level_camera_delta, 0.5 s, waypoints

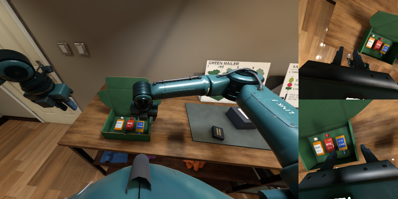R -19 399 312, 2 96 27, 100 1 -9, 74. L -337 302 291, -2 97 26, 100 0 8, 30. Base. Camera 528, 0 66 75, 100 0 0

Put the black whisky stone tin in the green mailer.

R619499472498510500500 L500499500 B500500500
